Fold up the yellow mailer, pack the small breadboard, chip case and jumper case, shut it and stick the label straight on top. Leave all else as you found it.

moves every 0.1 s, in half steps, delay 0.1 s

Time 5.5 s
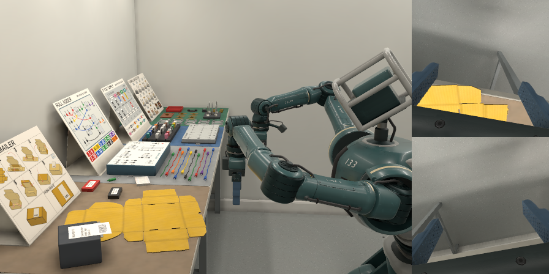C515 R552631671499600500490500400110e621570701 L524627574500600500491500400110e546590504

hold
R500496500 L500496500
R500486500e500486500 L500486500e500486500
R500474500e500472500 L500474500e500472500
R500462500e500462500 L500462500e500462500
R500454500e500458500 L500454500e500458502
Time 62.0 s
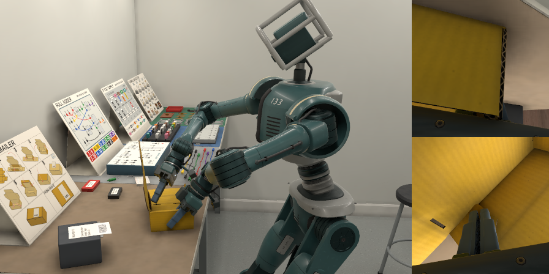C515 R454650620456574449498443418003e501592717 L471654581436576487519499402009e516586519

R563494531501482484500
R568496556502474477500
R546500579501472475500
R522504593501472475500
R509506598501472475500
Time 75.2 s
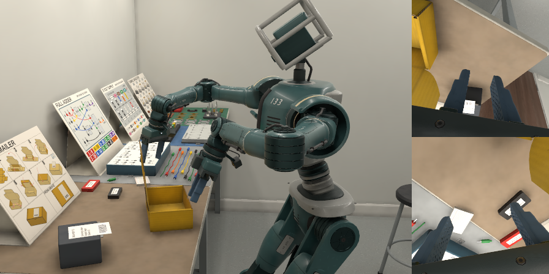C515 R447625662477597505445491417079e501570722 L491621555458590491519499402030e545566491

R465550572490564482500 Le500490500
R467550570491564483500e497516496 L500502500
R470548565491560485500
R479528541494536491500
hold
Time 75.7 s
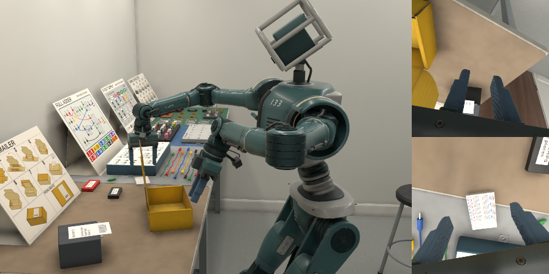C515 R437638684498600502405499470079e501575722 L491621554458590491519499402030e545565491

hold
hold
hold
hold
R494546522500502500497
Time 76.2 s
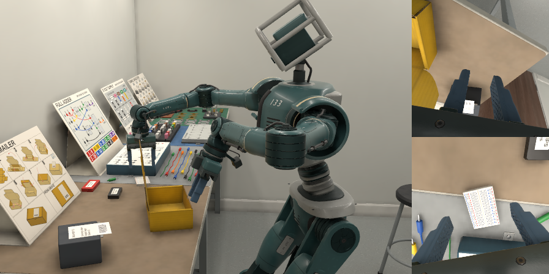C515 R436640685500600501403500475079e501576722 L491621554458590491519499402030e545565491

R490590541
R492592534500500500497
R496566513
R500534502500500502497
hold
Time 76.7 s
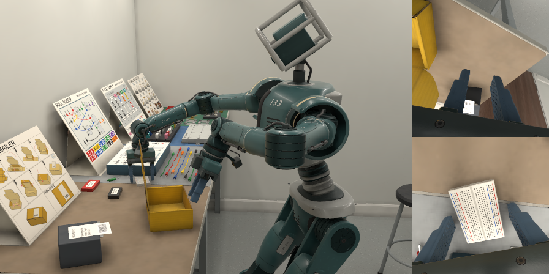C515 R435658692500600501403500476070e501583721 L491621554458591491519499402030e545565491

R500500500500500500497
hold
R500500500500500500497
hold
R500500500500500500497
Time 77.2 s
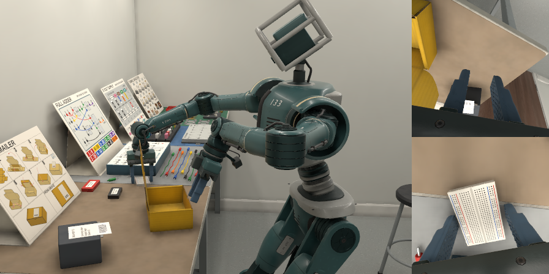C515 R435658692499600501403500476064e501583721 L491621554458591491519499402030e545565491

hold
R500500500500500500497
hold
R500500500500500500497
hold
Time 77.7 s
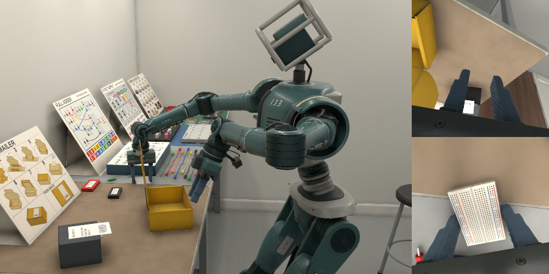C515 R435658692499600501403500476055e501583721 L491621554458590491519499402030e545565491

R500500500500500500497
hold
R500500500500500500497
R500500500500500500497
R500500500500500500497
R500500500500500500497
R500500500500500500497
R500500500500500500497
R500500500500500500497
R500500500500500500497
R500500500500500500497
R500500498500500500497
R500498498500500500497
R500498500500500500497
R500500500500500500497
R500500500500500500497
R500474500500500500497
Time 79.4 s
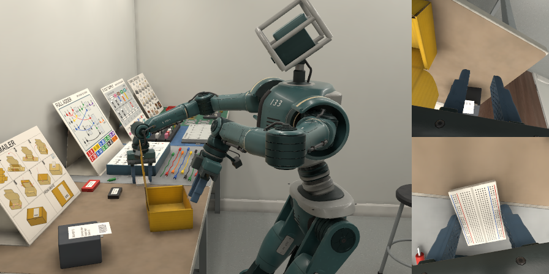C515 R435658691499600501403500476054e501583721 L491621554458590491519499402030e545565491

R500428500500500500497
R516400489500492500500
R551404468500478500500
R572414453500470500500
R580418450500468498500
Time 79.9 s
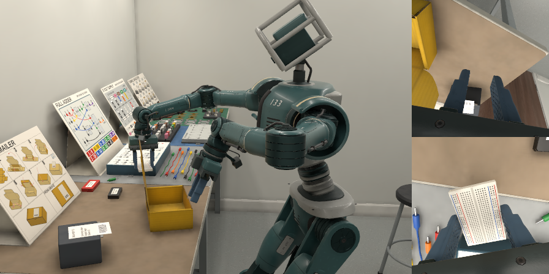C515 R437642689499600501404499471054e504576726 L491621554458591491519499402030e545565491

R580418448500468498500
R580416448500466498500e515466513
R582416448500466498500
R582418448500468498500
R580418448500468498500
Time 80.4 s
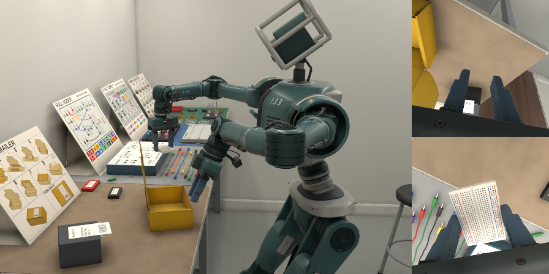C515 R461617674498600501420499441054e510568731 L491621554458590491519499402030e545564491

R579416446500466498500
R579418446500466498500
R581418444502466498500
R570434431502466498500e467456455
R554462412500468498500e455458435
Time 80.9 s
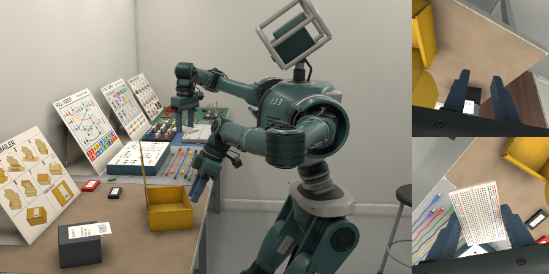C515 R483594660497600501442499419054e507559728 L491621554458591491519499402030e545564491

R525502399499468496500
R491544400498466498500
R468572406498466498500
R458582410498466500500
R457584413498468500500
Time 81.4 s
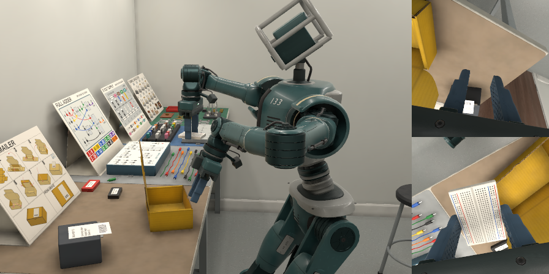C515 R487598634499600501470500405054e493557707 L491621554458590491519499402030e545564491

R457584413498468500500
R457584413498466500500e475538421
R457584413498466502500e482534416 Le502504498
R457584415498468502500
R457584413498468500500
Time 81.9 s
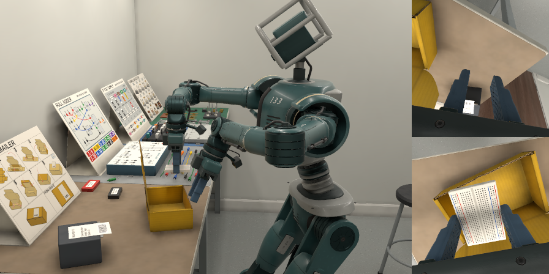C515 R475621611499600500501500400054e485568685 L491621554458590491519499402030e545564491

R465564433498474500500
R484532469
hold
hold
hold
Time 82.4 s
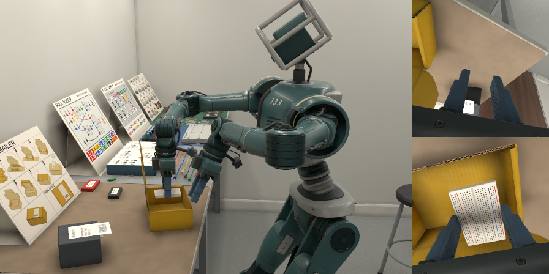C515 R468634597499600499518500402054e484575671 L491621554458590491519499402030e545565491

R498540500500500500497
R500580502500498500497
R500592502
R500582500
R502562500
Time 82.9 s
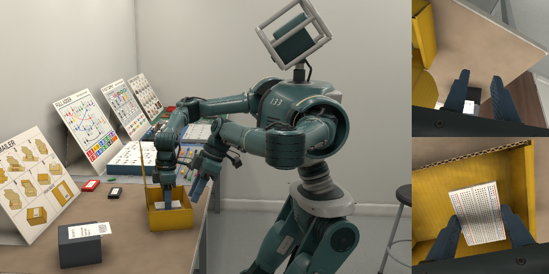C515 R468647597499600499519500402054e484581670 L491621554458591491519499402030e545565491

R500538500500500500513
R500518500
hold
hold
hold
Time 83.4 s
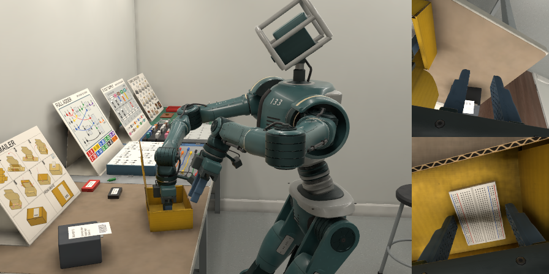C515 R468657597499600500519500402067e485586669 L491621554458590491519499402030e545565491

hold
R498454500 L500450500
R498408500 L498400498
R498390502 L500380500
R502396510 L500384500
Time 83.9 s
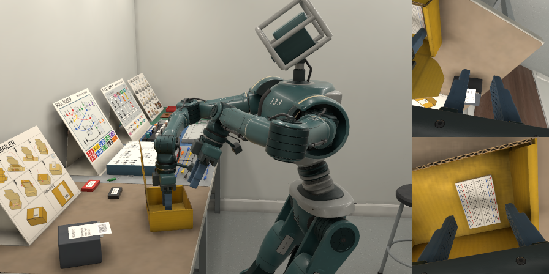C515 R468644597499600499519500402067e484581670 L491607554458590491519499402030e546561491

R507422548 L498384500
R510448592 L498392500e500452512
R502460614 L500432502e502464510
R493462611500506500500 L500478500e501488504
R487468590502528500500
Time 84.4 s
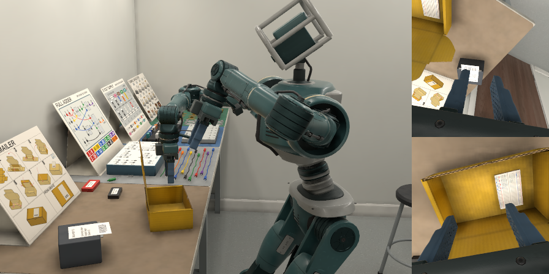C515 R469626617498600499518499402067e485571688 L491582555458591491519499402030e546549494

R485476570502552500500
R485480562502564500500
R485480560502566500500
R483478558500564500500
R481476559500564500500
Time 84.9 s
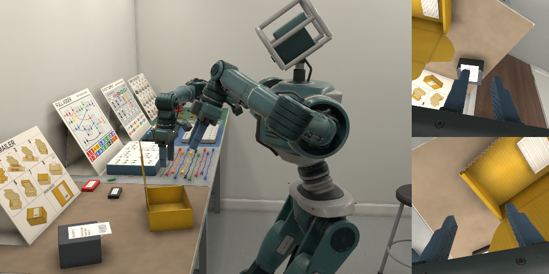C515 R465619636498600500468500405067e491568705 L491582554458591491519499402030e546549494

R478476555500566500500
R473474550502566500500
R466472545502564500500
R458470537500564500500e505478505
R452468524500564500500
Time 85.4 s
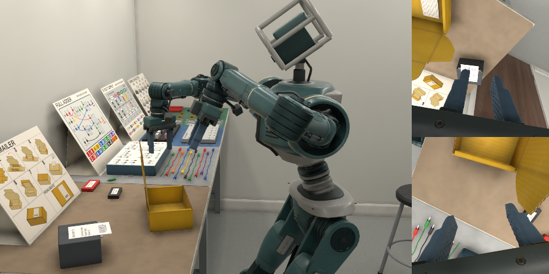C515 R458612650499600501419500442067e495565714 L491582554458591491519499402030e546549494

R447468510500564500500
R445470502502564500500
R449470500502560502500
R467482500500538502500
hold
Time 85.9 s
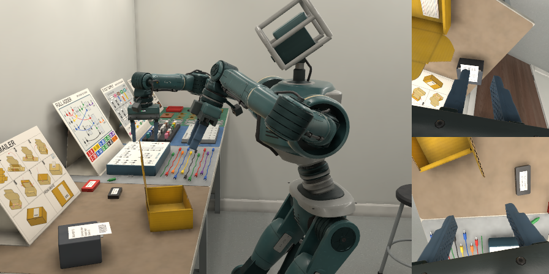C515 R444603652500600502400500496067e493560708 L491582554458591491519499402030e546549494

hold
R500500500
B501500500
B509498500
B523494500
B538490500
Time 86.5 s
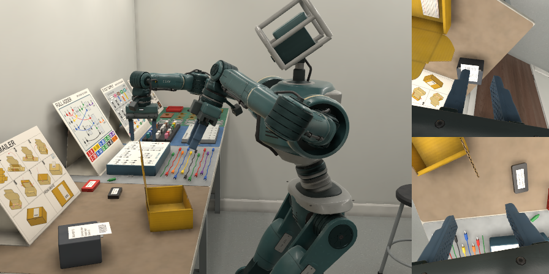C515 R443603652500600501400500498067e491560708 L490582554458590491519499402030e545549494

B547487500
B549487500
B543489500
B532492500
B515496500
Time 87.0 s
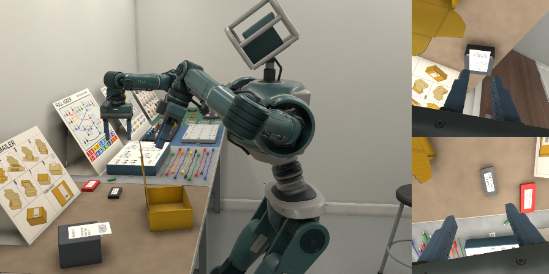C515 R418603655500600501400500498067e467560710 L465582557459591491519499402030e521549496

hold
hold
hold
hold
hold
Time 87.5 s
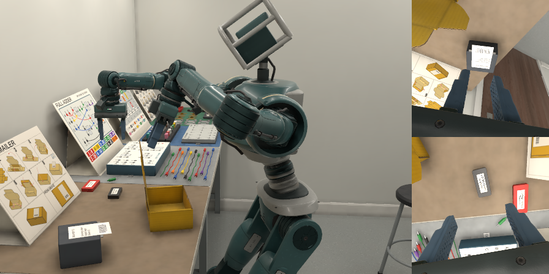C515 R415603655500600501400500498067e463560710 L462582557458591491519499402030e517549496

hold
hold
hold
R499546496
R498594492
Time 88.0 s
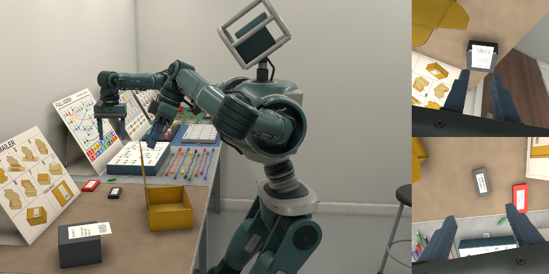C515 R415603655500600501400500498067e463560710 L462582557458591491519499402030e517549496

R498614492498500498500
R498610492
R500610490
R500602490
R499562494498500500500
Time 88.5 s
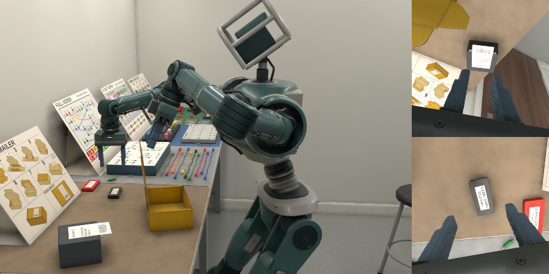C515 R414631653500600501400500498067e462573710 L462582557458591491519499402030e517549496

R500520498
hold
hold
R498546521500500500497
R497590537500498500497
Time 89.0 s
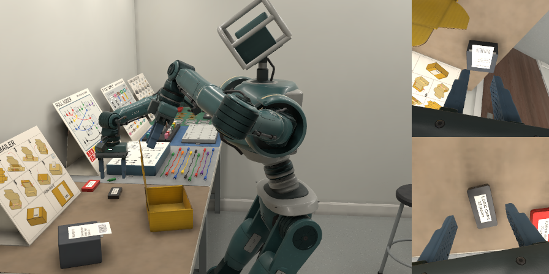C515 R414640652500600500400500498067e462576709 L462582557458591491519499402030e517549496

R500592531
R500566512500500502497
R500534502
R500510500500500500497
hold
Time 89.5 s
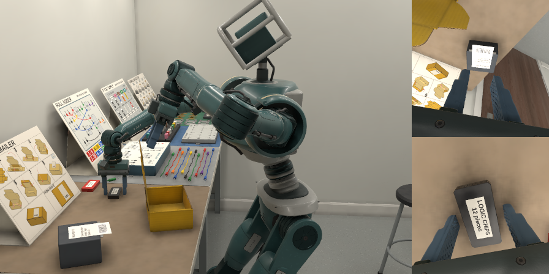C515 R414658658500600500400500498061e464584710 L462582557458591491519499402030e517549496

R502502500500500500497
hold
R502500500500500498497
hold
R500502500500500500497
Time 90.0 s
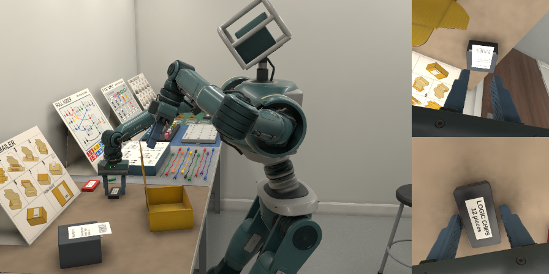C515 R413658658500600500400500498053e464584710 L462582557458591491519499402030e517549496

hold
R500502500500500500497
hold
R502500500500500498497
hold
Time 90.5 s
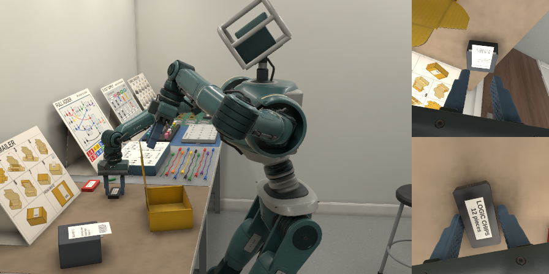C515 R413658658499600500400499498047e464584710 L462582557458591491519499402030e517549496

R500502500500500500497
hold
R500502502500500500497
hold
R500502500500500500497
R500502500500500500497
R500502500500500500497
R500502500500500500497
R500502500500500500497
R500494500500500500497
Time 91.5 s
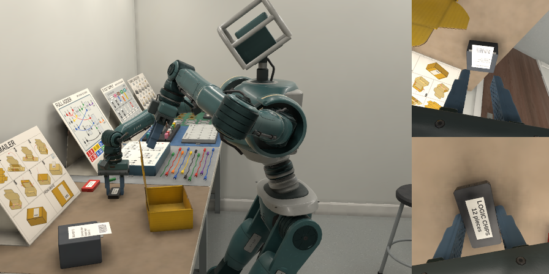C515 R414658658500600500400500498041e464584710 L462582557458591491519499402030e517549496

R500452500500500500497e500472508
R502408502500496500497e501454516
R529394505500472500497e513448534
R561402511500448500497
R582416511500438498497
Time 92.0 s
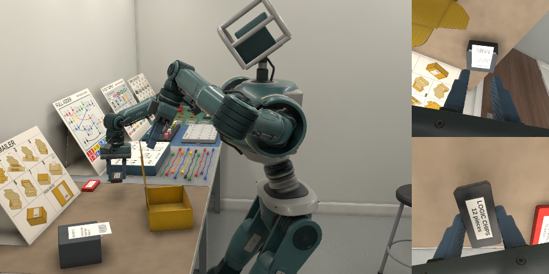C515 R418640659499600500401499483041e465576715 L462582557458591491519499402030e517549496

R595432504500434498497
R607454494500434500497
R613476486500434500497
R613492472500434498500
R608502457502434498500
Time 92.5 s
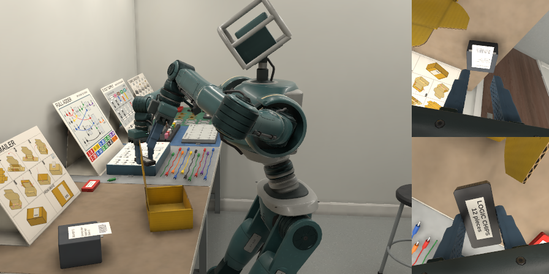C515 R443627658499600500425499434041e473570727 L462582557458591491519499402030e517549496

R592508429500434498500e465500456
R572510407500436498500e446498423
R549512393500436498500e438502398
R529514386500434498500
R507522389498436498497
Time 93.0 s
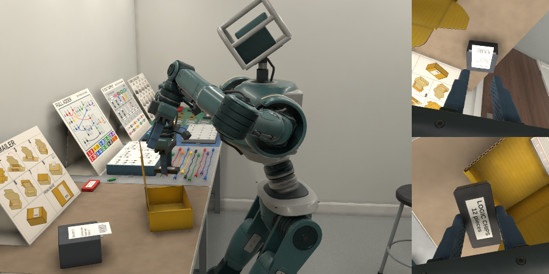C515 R465629634500600501484501401041e463570712 L462582557459591491519499402030e517549496

R491532400498440500497
R490524439498462500497
R496508478498488500497
R498500500
hold
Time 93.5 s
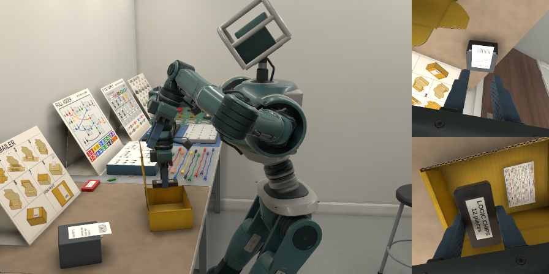C515 R465634617500600500519500402041e456574691 L462582557458591491519499402030e517549496

hold
hold
hold
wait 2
R502540498
R501582496
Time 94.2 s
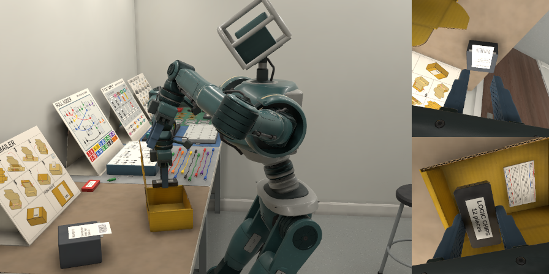C515 R464634617500600500518500402041e456574692 L462582557458591491519499402030e517549496

R502594498
R500584498
R502562500
R502538500500500500513
R500518500
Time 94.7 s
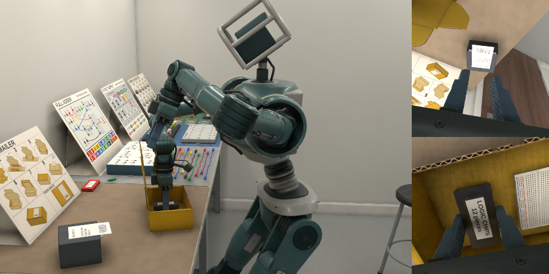C515 R465655617500600500518500402041e457585690 L462582557458591491519499402030e517549496

hold
hold
hold
hold
R498452500
R498406500
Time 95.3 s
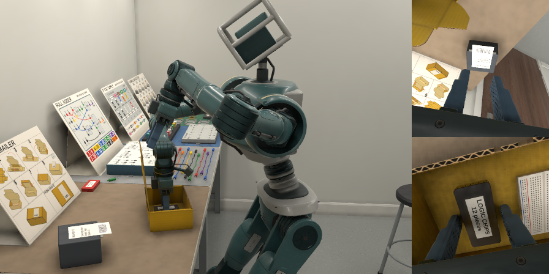C515 R465656617500600500518500402054e457586689 L462582557458591491519499402030e517549496

R500390500
R502398508500504500516e498442511
R505424548500522500500e509452547
R507454590500542500500
R499476612500552498500
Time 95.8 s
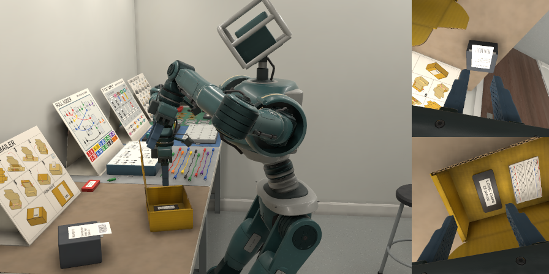C515 R465632621499600500511500401068e457572696 L462582557458591491519499402030e517549496

R484484615502554498500
R468492610502554500500
R453494605502554500500
R432496589502552500500
R410498572502552500500
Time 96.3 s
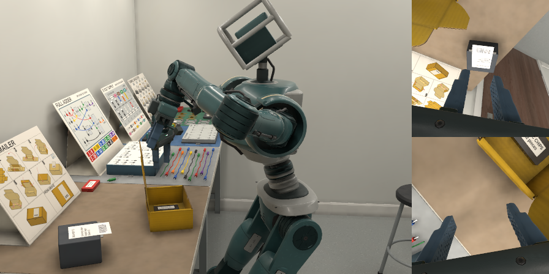C515 R457627654500600500457500410070e472571725 L462582557458591491519499402030e517549496

R396500553502554500500e510494510
R390502540500554500500e492494491
R386506530500552502500e479500478
R385512524502552502500e468504463
R385520518502552502500e463506454
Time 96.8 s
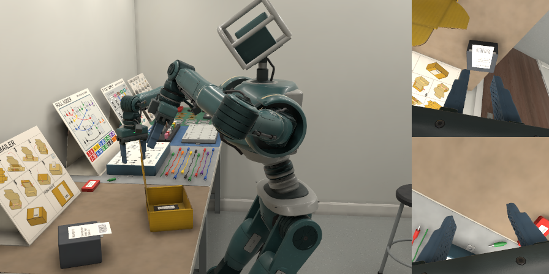C515 R432627666501600499422500438070e474570728 L462582557458591491519499402030e517549496

R387526514500552502500
R386532512500554502500
R390536509502552502500
R403534504502544502500
R417528502500536502500
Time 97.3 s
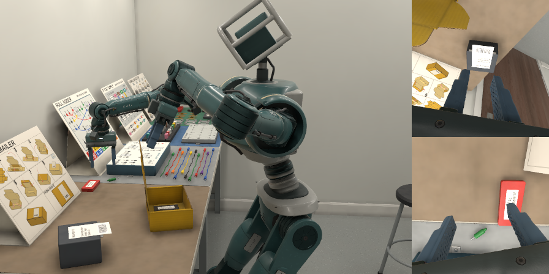C515 R401634671501600500401501484070e463574711 L462582557458591491519499402030e517549496

R427524502501532504500
R455516499501520504500
R483506495500508502500
R497502496
hold
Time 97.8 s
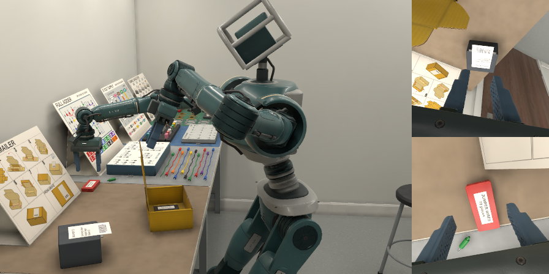C515 R386639672500600499400500508070e457577695 L462582557458591491519499402030e517549496

hold
hold
R500548520500498500497
R497592539500498500497
R498594533500500500497
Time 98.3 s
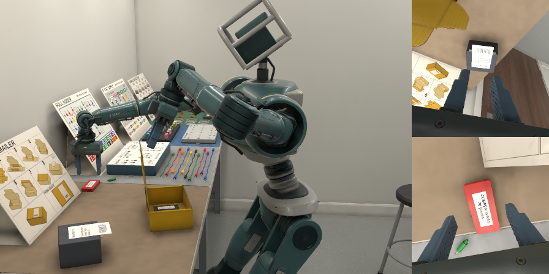C515 R386646675500600500400500507067e457579695 L462582557458591491519499402030e517549496

R500566512
R500532502500500502497
hold
R500504500502500500497
hold
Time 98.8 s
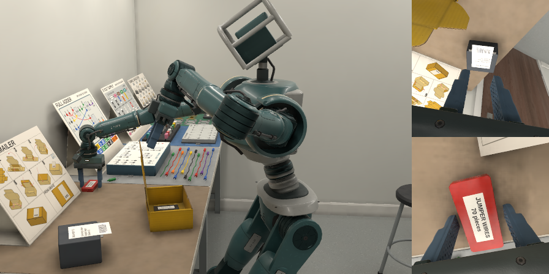C515 R386658678499600500400499507058e458587692 L462582557458591491519499402030e517549496

R502504500500498498497
hold
R502504500500500498497
hold
R502504500500500498497
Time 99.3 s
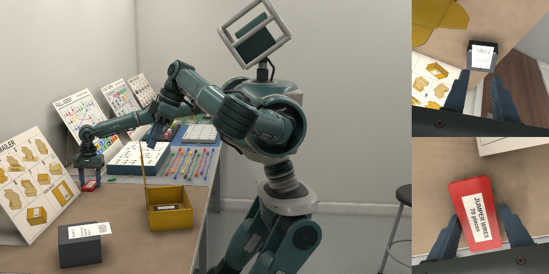C515 R385658678500600500400500507052e458587691 L462582557458591491519499402030e517549496

hold
R504504499500500500497
hold
R504504499500500498497
hold
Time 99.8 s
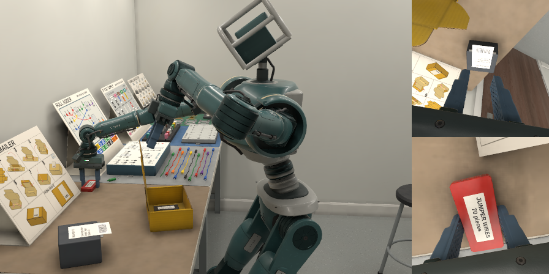C515 R385658678499600500400499507046e458586692 L462582557458591491519499402030e517549496

R502504500502500498497
R502504500502500498497
R502504500500500500497
R502504500500500500497
R502504500500500498497
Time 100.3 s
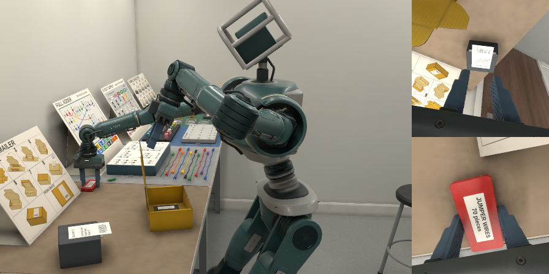C515 R386658678499600500400499507045e458587692 L462582557458591491519499402030e517549496

R502504500500500498497
R502504500500500500497
R502504500500500500497
R502504500500500498497
R502504500500500498497
